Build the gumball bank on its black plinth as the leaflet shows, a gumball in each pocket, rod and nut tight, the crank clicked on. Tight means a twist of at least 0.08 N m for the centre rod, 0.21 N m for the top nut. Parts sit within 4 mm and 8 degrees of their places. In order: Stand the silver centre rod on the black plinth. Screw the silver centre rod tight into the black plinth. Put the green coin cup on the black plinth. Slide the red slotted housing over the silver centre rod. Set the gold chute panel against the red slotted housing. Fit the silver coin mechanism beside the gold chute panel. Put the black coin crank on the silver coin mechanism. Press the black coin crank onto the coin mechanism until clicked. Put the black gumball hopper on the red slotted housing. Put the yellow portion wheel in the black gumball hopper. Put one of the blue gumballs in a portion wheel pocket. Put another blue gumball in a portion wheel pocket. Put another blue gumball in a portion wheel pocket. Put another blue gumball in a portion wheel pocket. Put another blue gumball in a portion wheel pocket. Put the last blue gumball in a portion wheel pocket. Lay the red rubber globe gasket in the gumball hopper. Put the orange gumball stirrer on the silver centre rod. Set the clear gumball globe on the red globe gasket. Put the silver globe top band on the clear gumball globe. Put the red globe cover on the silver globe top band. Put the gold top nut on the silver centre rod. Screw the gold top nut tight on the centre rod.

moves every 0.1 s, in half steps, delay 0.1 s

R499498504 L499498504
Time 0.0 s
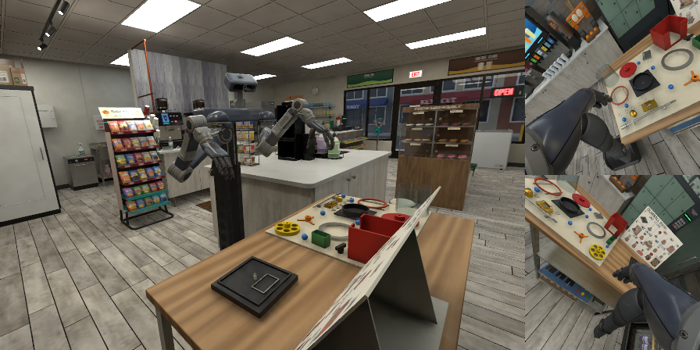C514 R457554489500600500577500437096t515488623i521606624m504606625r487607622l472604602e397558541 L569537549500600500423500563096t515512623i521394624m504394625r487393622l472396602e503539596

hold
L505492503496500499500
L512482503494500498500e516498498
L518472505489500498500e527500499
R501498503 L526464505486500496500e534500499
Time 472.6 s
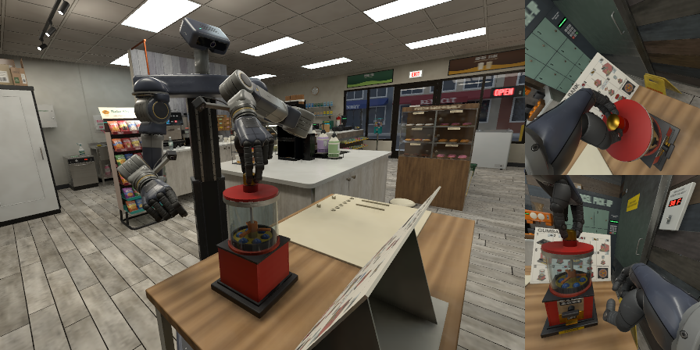C514 R451559391564576488528462412008t517531606i518564608m507543574r490540566l479539559e387564487 L491534386501600500483500598024t515474624i523435625m506435625r490458557l478459552e536507471

L498498504498598501500l500499499e524504519
L498498504498596501500t500487497r500499499
L498498504501596502500
L498498504501596502500
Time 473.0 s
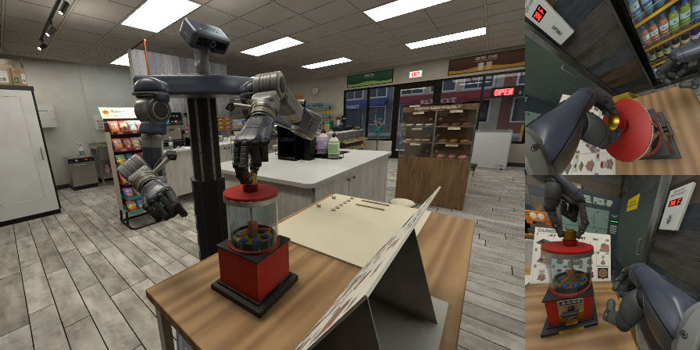C514 R451559391564576488528462412008t517531606i518564608m507543574r490540566l479539559e387564487 L491534386501600500554500584024t515473624i524435626m506435625r490457556l478458551e538507473

L498498504498590501500
L500498506498582501500
L500498506500574500500
L497498505499550498500
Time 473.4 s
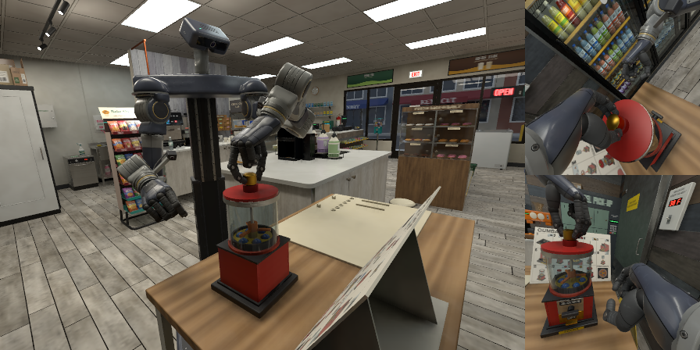C514 R451559391564576488528462412008t517531606i518564608m507543574r490540566l479539559e387564487 L491534386499600500594501533024t514474624i524435626m506435625r490457555l478458551e526500464

L498496507499520498500
L500496506
hold
hold
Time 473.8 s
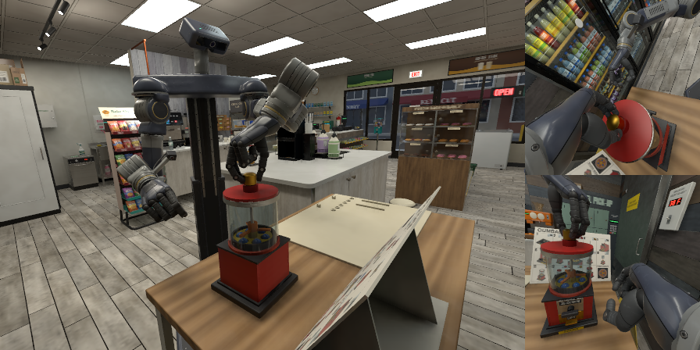C514 R451559391564576488528462412008t517531606i518564608m507543574r490540566l479539559e387564487 L491534386500600500598500518024t514474624i524436626m506435625r490457555l478458551e524498462

L500498506500498500500t502488497i499506498m500505498
L500498506500496500500t501495499i500503499m500502499
L500498506500494500500t500501500i500499500m500499500e508496504
L500498506500488500500t500502500i500498500m500498500
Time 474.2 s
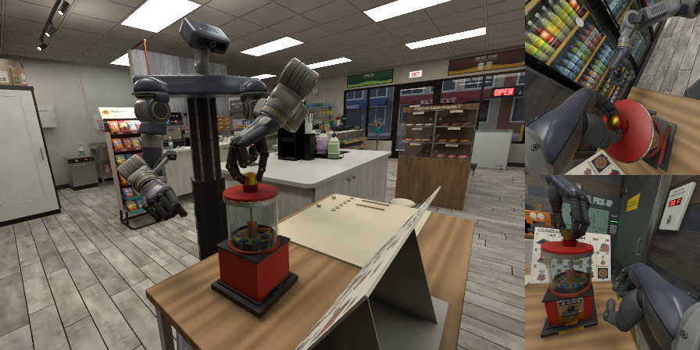C514 R450559391564576488528462412008t517531606i518564608m507543574r490540566l479539559e387564487 L491534386500600500598500521025t514475624i524435625m506435625r490457555l478458551e525499463

L501498504500468500500t500502500i500497500m500497500
L500500503500444500500t501502500i500497500
L500498503500424500500
L500498503500412500500t501500500i500498500m500499500r500501502l500501501
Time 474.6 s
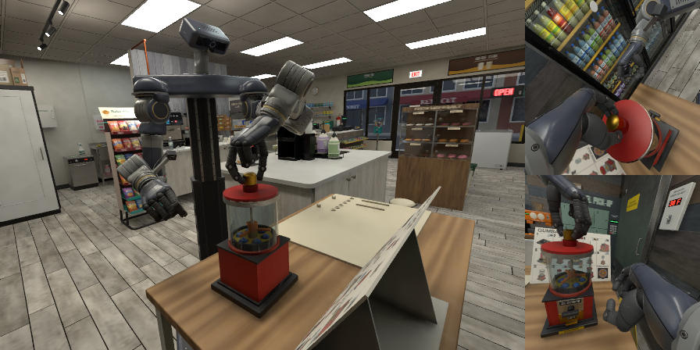C514 R450559391564576488528462412008t517531606i518564608m507543574r490540566l479539559e387564487 L491534386500600500587499550031t514478625i524432626m506432625r490457555l478458551e534505469

L500500503500406500500t500499500m500499500r500503503e530526530
L498500501500404500500r500503503l501503503
L498498501500402500500t500499500r500501502
L498498501500402500500r500499504l501501505
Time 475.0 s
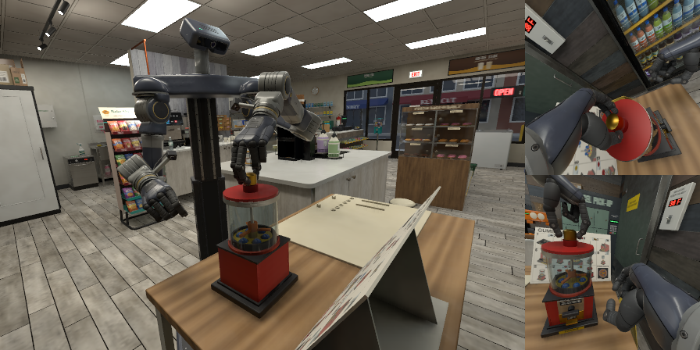C514 R451559391564576488528462412008t517531606i518564608m507543574r490540566l479539559e387564487 L491534386500600501532499595032t514477625i524430626m506431625r490460558l478461553e538508473

L498498501500400500500t501499500r500499504l500500503
L500500500500400500500r500500504l500500502
L500498500500400500500l500500502e439472455
L501498502502400499500r500500502
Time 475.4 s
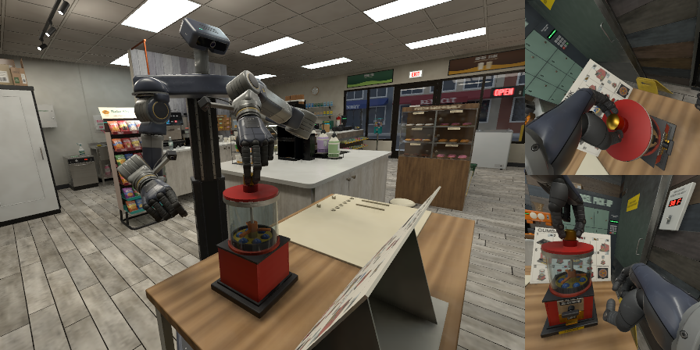C514 R451559391564576488528462412008t517531606i518564608m507543574r490540566l479539559e387564487 L491534386499600500459500591031t515476625i524430626m506431625r490460563l478461556e529504466

L501498502502398499500r500500502l501500502e412470454
L500500503502400499500
L501498504502408499500l500500501
L501500507503418500500
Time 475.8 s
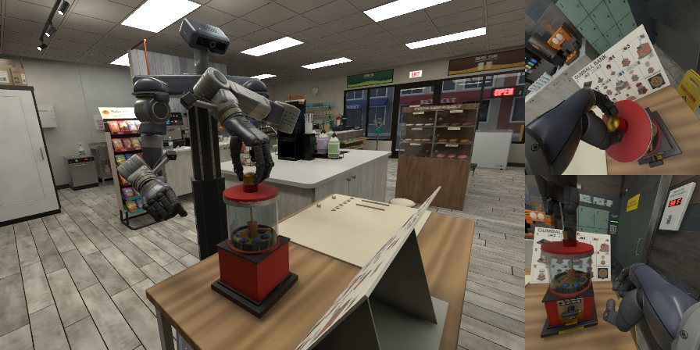C514 R450559391564576488528462412008t517531606i518564608m507543574r490540566l479539559e387564487 L491533385500600499408500538032t515477625i524430626m506431625r490460565l479461559e510499457

L500500506503432500500
L501500504502462499500
L502498506499488498500
L502498506
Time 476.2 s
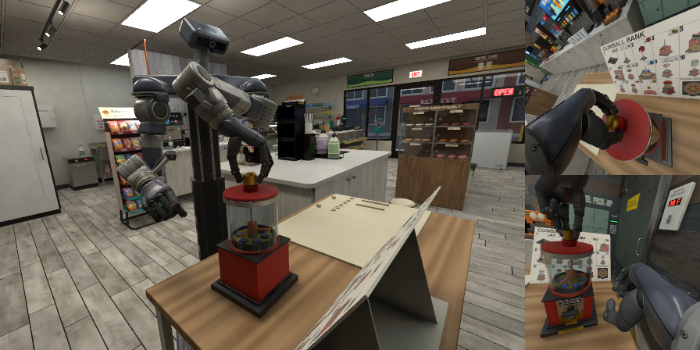C514 R450559391564576488528462412008t517531606i518564608m507543574r490540566l479539559e387564487 L491534386500600500400500499031t515476625i524430626m506431625r490460565l478461559e498495455

Lr500500501
Lt500494500i500506500m500505500
L501500504501502502500
L501500504501504502500t500499500i500506500m500505500
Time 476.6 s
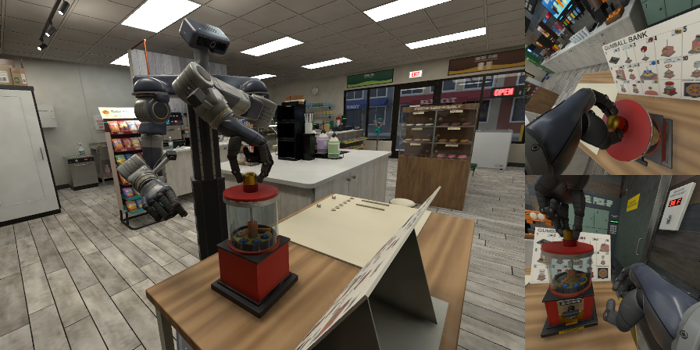C514 R450559391564576488528462412008t517531606i518564608m507543574r490540566l479539559e387564487 L491533386500600500400500499027t515475625i524433626m506433626r490460566l478461559e498495455

L504500505500504500500t500495499i499502499m500502499
L503500503500506500500t501489497i499504498m500504498r500500498l501499499
L501500504500510500500t501483495i499506498m500505497r500500497l501499497
L501498504500516500500t501483495m500506497
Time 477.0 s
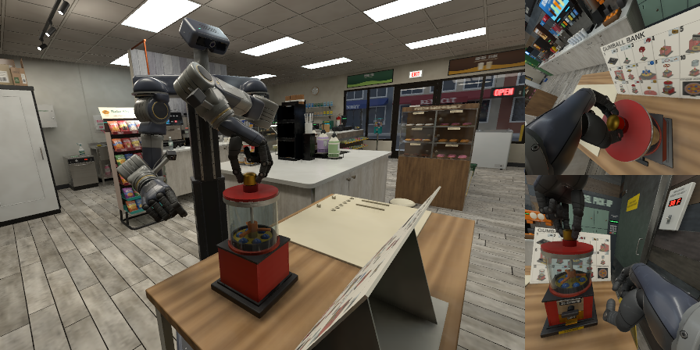C514 R450559391564576488528462412008t517531606i518564608m507543574r490540566l479539559e387564487 L492534386500600500400500503025t515474625i524434625m506434625r490460565l479461558e500496456

L501498504500528500500i499507498r500500497l500500498e535504504
L503498503500542500500t500486496m500507498r500500497l500500498
L503498503500560500500t499490498i499505499m500505499l500500498
L503498503498574501500r499500497l501499498
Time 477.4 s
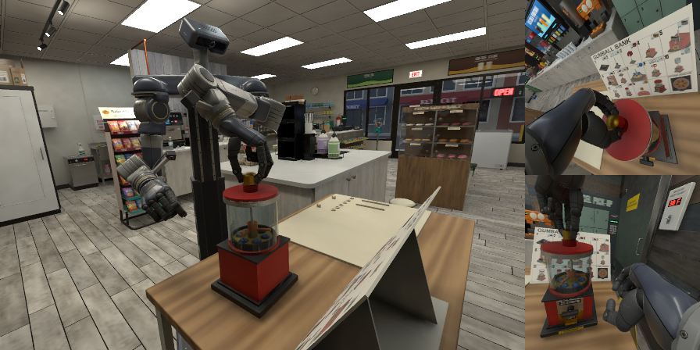C514 R450559391564576488528462412008t517531606i518564608m507543574r490540566l479539559e387564487 L491534386500600501404500529024t516473624i524435625m506434625r491460561l479460555e511499458

L503498503498588501500t499488497i499506499m500506498l500499498e587520532
L500498503501600502500t499486496r500499497l500499498
L500498503501604502500t499485496i499507498m500507498l500500498
L500498503498604501500r500499498l500499498e573520546
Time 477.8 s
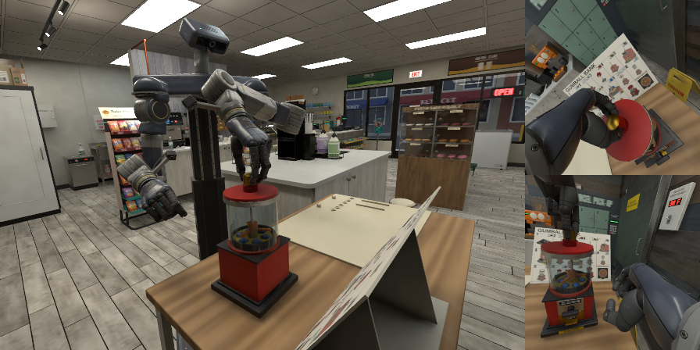C514 R450559391564576488528462412008t517531606i518564608m507543574r490540566l479539559e387563487 L491534386501600501445499584024t516473624i524435626m506434625r490459558l479459553e529504466

L500498506498604501500
L500498506498602501500m500507497r499499499
L498498504500598503500e525504521
L498496504500596503500
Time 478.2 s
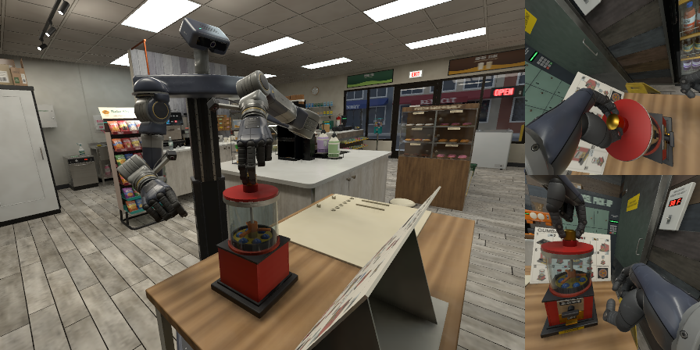C514 R451559391564576488528462412008t517531606i518564608m507543574r490540566l479539559e387564487 L491534386501600500520499598024t516472624i524435625m506433625r490458557l478458551e539506474

L501496504498596501500r500499499
L498496504498596501500
L498496504500590503500
L500496503501584502500
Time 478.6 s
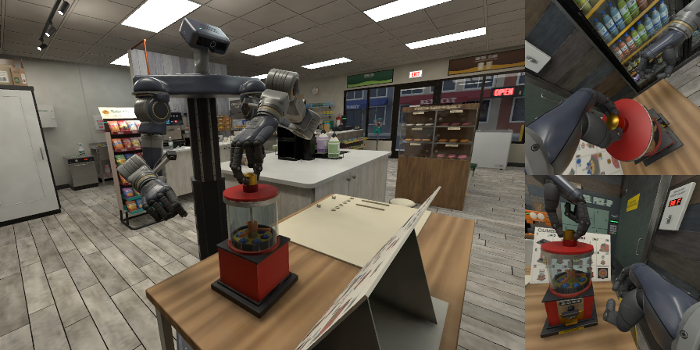C514 R451559391564576488528462412008t517531606i518564608m507543574r490540566l479539559e387564487 L491534386501600500580499560024t516472624i524435625m506433625r490457556l478458551e534505469

L500496503500576500500
L498496504498548501500
L498496507498518501500t498489497i499506498m500507498
Lt498490497i499505498m500506498
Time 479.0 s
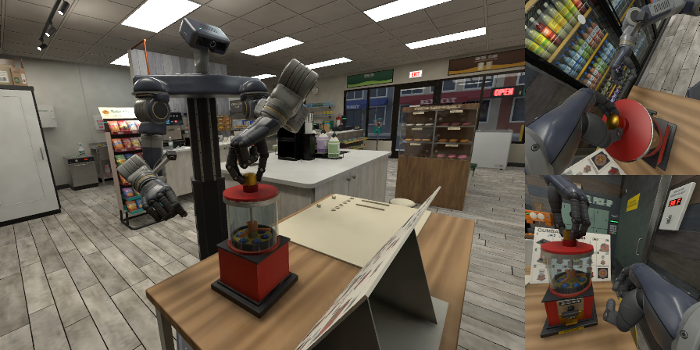C514 R450559391564576488528462412008t517531606i518564608m507543574r490540566l479539559e387564487 L491534386500600500598500519024t516473624i524435625m506433625r490457556l478458551e525499463

Lt498490498i499504499
Lt500492498i499502499m500505498
L500498503500498500500t500497499i500501500m500502499
L500498503500496500500t501500500i500499500m500499500
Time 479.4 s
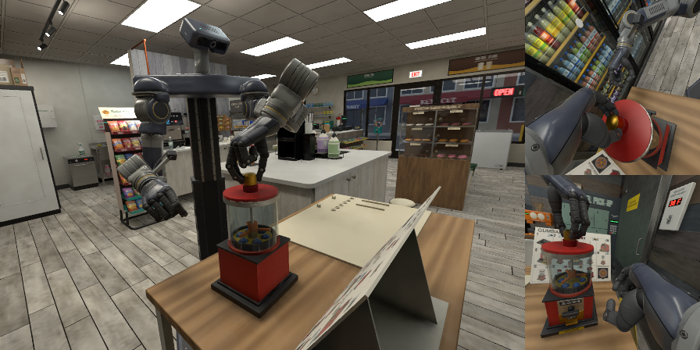C514 R451559391564576488528462412008t517531606i518564608m507543574r490540566l479539559e387564487 L491534387500600499598500519024t514473624i524435625m506433625r490457556l478458551e525499463

L500498503500494500500t500502500i500498500m500498500
L500498503500490500500t500502500i500497500m500497500
L500498503502470499500m500498500e530512520
L500500503500446497500m500499500
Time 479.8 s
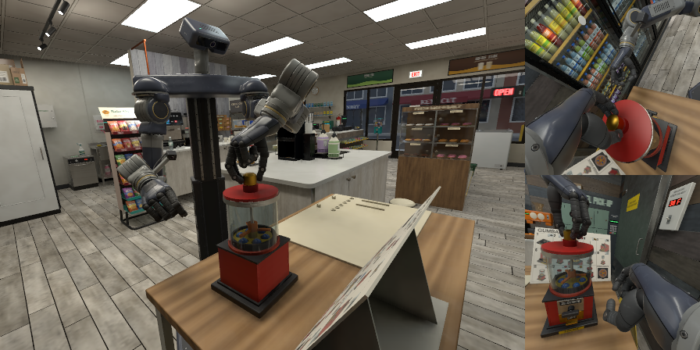C514 R450559391564576488528462412008t517531606i518564608m507543574r490540566l479539559e387564487 L491533386500600500596500527030t514476624i524433625m506431625r490457556l478458551e528501465

L501500504500426500500
L501498504500412500500r500501502l500501502
L498498504500406500500r500502502
L497500503498406501500i500499500r500502503l501502502e513518515
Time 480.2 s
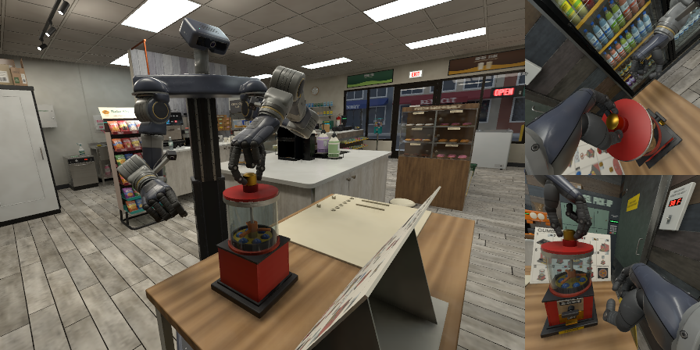C514 R451559391564576488528462412008t517531606i518564608m507543574r490540566l479539559e387564487 L491534387501600500565499576031t514476624i524432625m506430625r490458557l478459552e538506473

L497500500500404500500r500500502l501501502
L500498500501400502500m500501500r500500502
L500498500500400500500r500500502l500500502
L500500500500400500500r500500502
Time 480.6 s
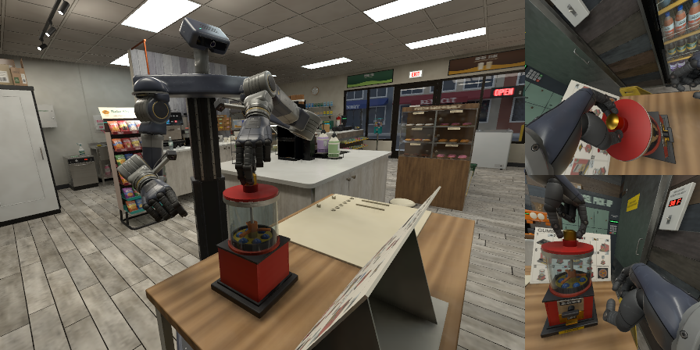C514 R451559391564576488528462412008t517531606i518564608m507543574r490540566l479539559e387564487 L491534386500600500497500600031t514476624i524431625m506430625r490459560l479460554e536507471

L498498501502400499500t501499500r500500502l500500502e439472455
L500498503502400499500r500500502e430458451
L501498502502398499500r500500502l500500502
L503498503502398499500r500500502
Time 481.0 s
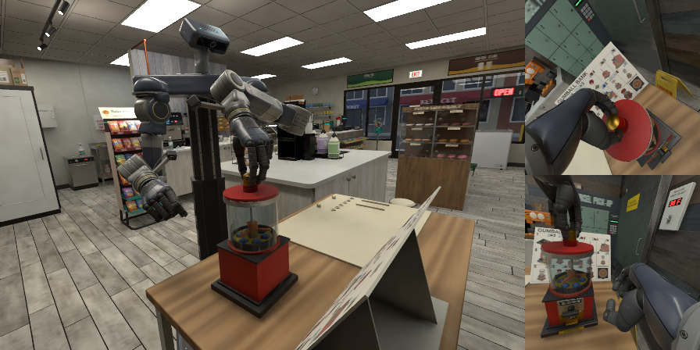C514 R451559391564576488528462412008t517531606i518564608m507543574r490540566l479539559e387564487 L491534386499600500429500570030t515476624i524431625m506431625r490459563l478460556e521501461

L501498504502408499500r500500502l500500502
L501498504502418499500r500500502
L501498504502430499500t500499500l501500501
L501500507502458499500
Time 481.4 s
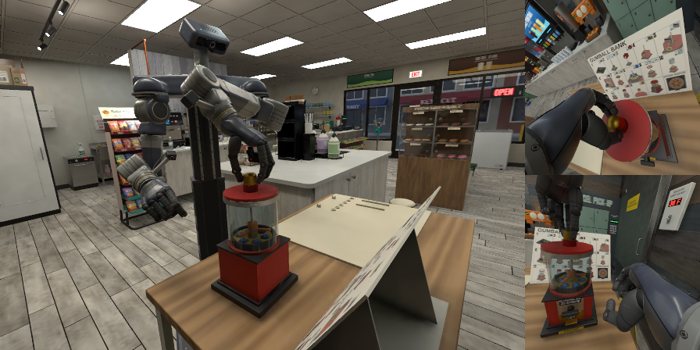C514 R450559391564576488528462412008t517531606i518564608m507543574r490540566l479539559e387564487 L491533386500600500401500511031t515477625i524431625m506431625r490459565l478460558e501496456

L502500506500486500500l501501501
hold
hold
L501498504
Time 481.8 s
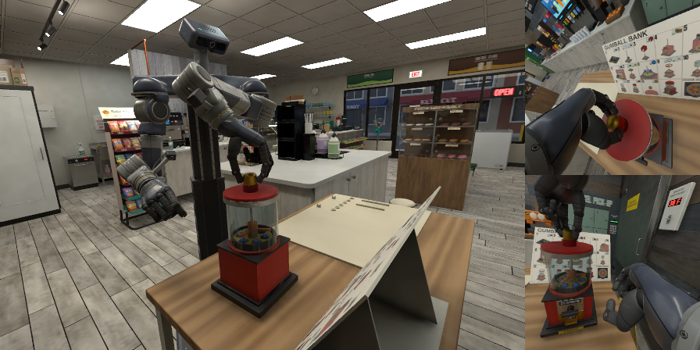C514 R450559391564576488528462412008t517531606i518564608m507543574r490540566l479539559e387564487 L492534386500600500400500498030t515476625i524431625m506431625r490459566l479461559e498495455

hold
L501500504
hold
hold
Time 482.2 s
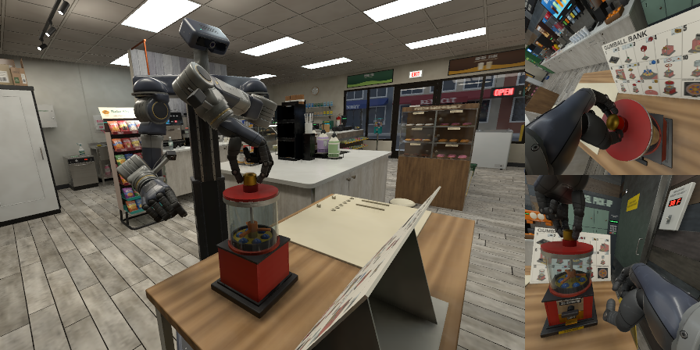C514 R450559391564576488528462412008t517531606i518564608m507543574r490540566l479539559e387564487 L492534386500600500400500499030t515476625i524431625m506431625r490459566l479461560e498495455

hold
L503498503500502500500i500504500m500505500
hold
L504498505500504500500i500504500m500505500
L502498506500506500500i500504500
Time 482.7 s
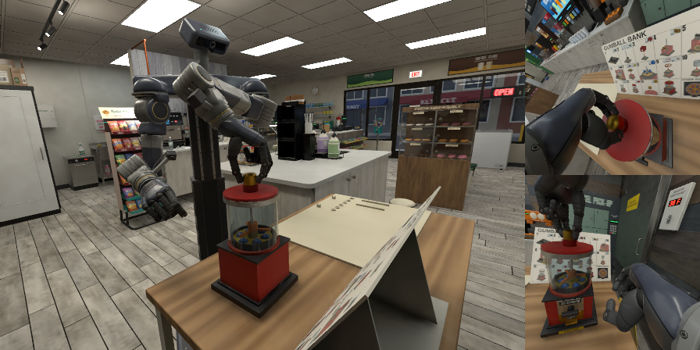C514 R450559391564576488528462412008t517531606i518564608m507543574r490540566l479539559e387564487 L492534386500600500400500500027t515476625i524435625m506435626r490459566l479461560e499495455

L501498504500508500500i500504501m500500499e513494503
L501498504500514500500i500502500e516498500
L501498504500528500500t500493499i499501499m500504499
L500500503498542501500t500487497i499504498m500507498r500500497l500500498
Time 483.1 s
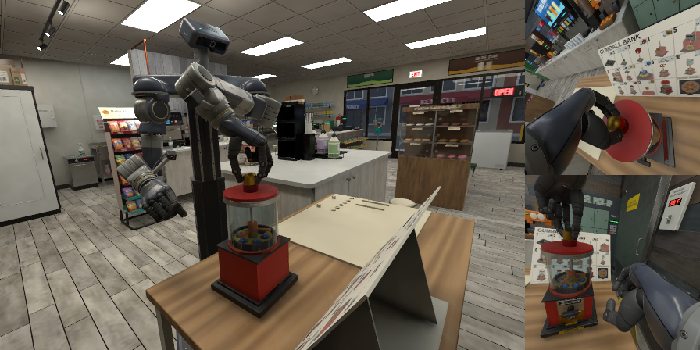C514 R450559391564576488528462412008t517531606i518564608m507543574r490540566l479539559e387564487 L492534386500600501401500513026t516476625i524436626m506435625r490459566l479461560e504496456

L501500504498558501500l501500497
L501498504500572500500r500500497e576516522
L501498504500588500500r500500497l501499497
L500498503501600502500t499488497i499506498
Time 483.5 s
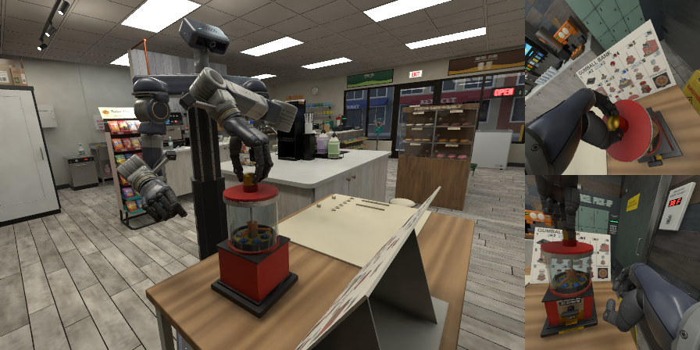C514 R450559391564576488528462412008t517531606i518564608m507543574r490540566l479539559e387564487 L491534386501600500422500563024t517475624i524436625m506436625r490459562l479461556e521500461

L501498504500604503500t499487497m500507498r500500497l500500498e585520546
L500498506498604501500t499486496i499507498m500508497r500500497l500500498
L500498506498602501500l500500498
L500498506500600503500t498486497r500499497l500499498e538520533
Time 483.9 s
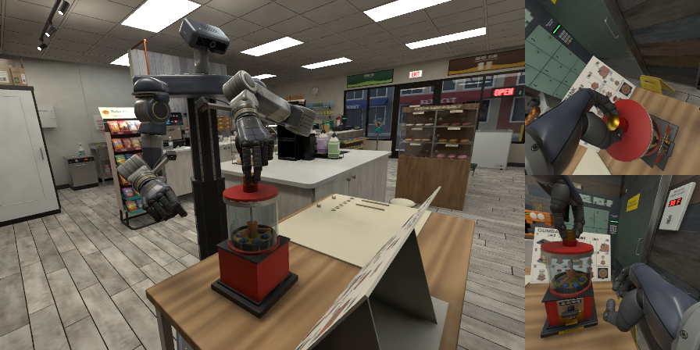C514 R451559391564576488528462412008t517531606i518564608m507543574r490540566l479539559e387564487 L491534386501600500490500599024t517474624i524436625m507436625r490459559l479460553e536505471

L500498506500598503500e529500522
L500498506498594501500
L501496504498592501500t499487497m499509497r499499499l500499499
L501496504500594503500
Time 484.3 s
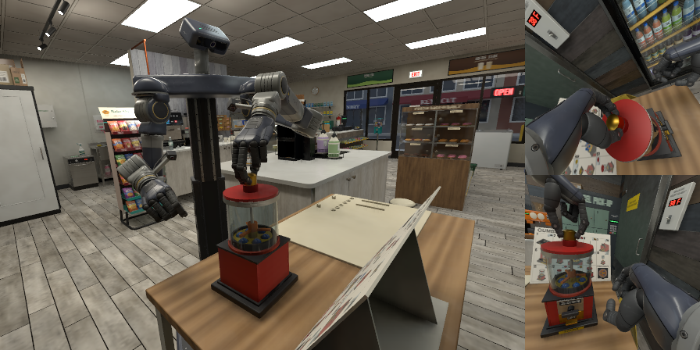C514 R450559391564576488528462412008t517531606i518564608m507543574r490540566l479539559e387564487 L491534386501600500558500581023t515474624i524436625m507435625r490458557l479459552e539506473

L501498504501592502500
L501498504500586500500
L501498504500580500500
L501496504500554503500
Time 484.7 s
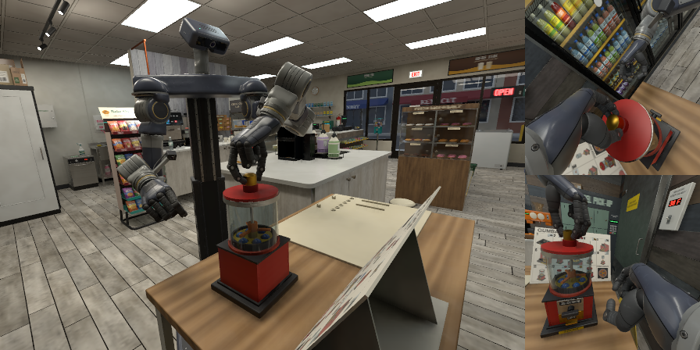C514 R450559391564576487528462412008t517531606i518564608m507543574r490540566l479539559e387564487 L491534386501600500596499529023t515474624i524436625m506435625r490458556l478459551e528500464

L501496504500522503500
L501496504500504500500
hold
Lt500488497i499506498m500508497r500499500
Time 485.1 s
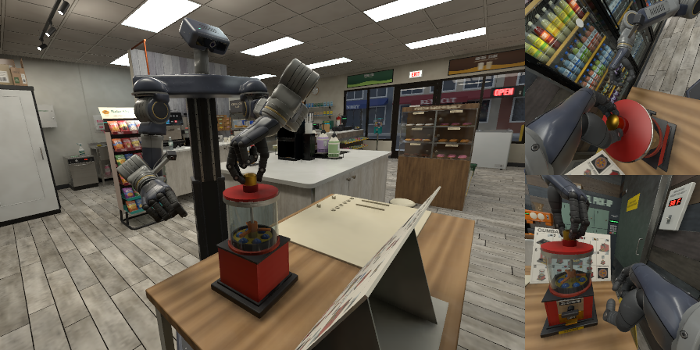C514 R451559391564576488528462412008t517531606i518564608m507543574r490540566l479539559e387564487 L491534386500600500598500519023t515474625i524436625m506435626r490458556l478459551e524498463

L501498504t500495499i499503499m500504499
L501498504500496500500t500501500i500499500m500499500r500501500
L501498504500494500500t500502500i500498500m500498500r500501500
L501498504500492500500t500503500i500497500m500497500
L501500504500474500500e530510517
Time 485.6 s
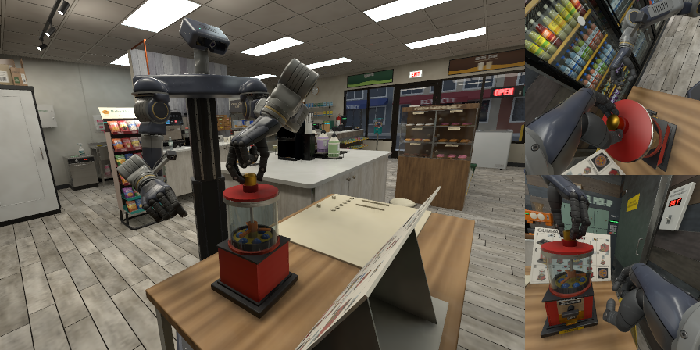C514 R450559391564576488528462412008t517531606i518564608m507543574r490540566l479539559e387564487 L491534386500600500597500523029t515477625i524434625m506433626r490458556l478459551e526499463

L500500503500452500500t500501500i500498500
L501498504500430500500t500499500i500498500m500498500r500501502l500501502
L500498506500414500500
L498500504500408500500
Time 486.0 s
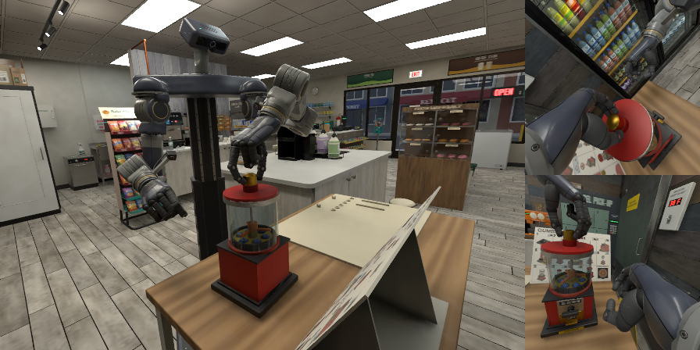C514 R451559391564576488528462412008t517531606i518564608m507543574r490540566l479539559e387564487 L492534387501600500574499567032t515477625i524431625m506430626r490459558l478460553e537505472

L498498501500406500500r500500502l501500502
L497498500500404500500
L497498500500404500500r500500502
L498500501500404500500
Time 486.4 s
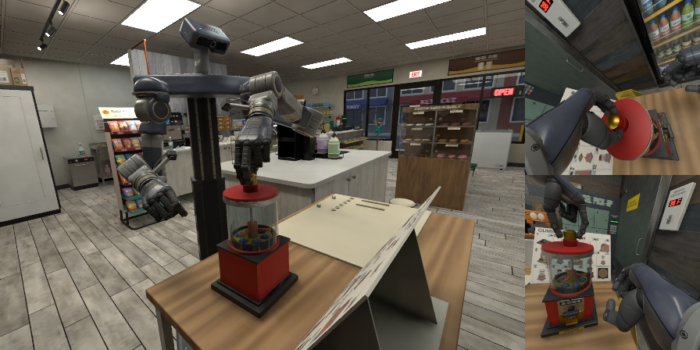C514 R451559391564576488528462412008t517531606i518564608m507543574r490540566l479539559e387564487 L491534386501600500511500599031t515477625i524431625m506430626r490459560l479460554e539504473

L498498501500402500500r500500501l500501501
L500498500500400500500r500500502l500501502
L501498502500400500500l501501503e429476453
L500500503502400499500t500499500r500500502
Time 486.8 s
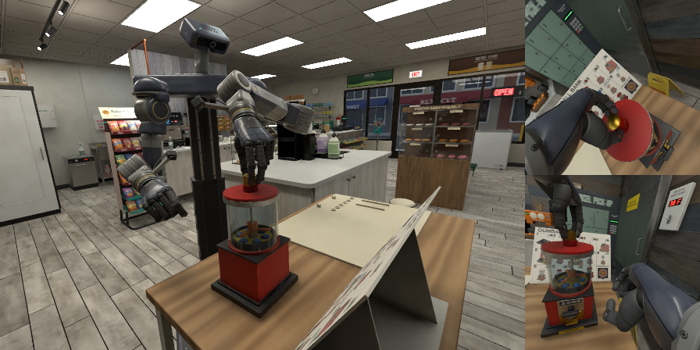C514 R451559391564576488528462412008t517531606i518564608m507543574r490540566l479539559e387564487 L492534386500600500440500580031t515477625i524431625m506430626r490459562l479461557e528501465

L500498503502398499500r500500502l500500502
L501500504503404500500m500501499r500500502
L501500504503414500500r500500502l500500501
L501500504502424499500
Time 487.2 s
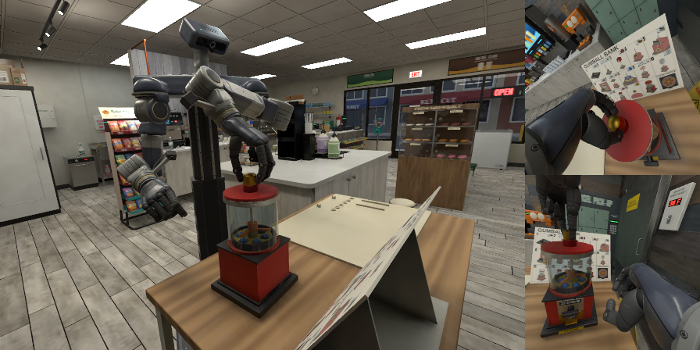C514 R450559391564576488528462412008t517531606i518564608m507543574r490540566l479539559e387564487 L492534386500600500402499521031t515477625i524431625m506431625r490459565l478461559e507497457

L502500506500448500500
Lt500499499
L502498506
Lt500498499
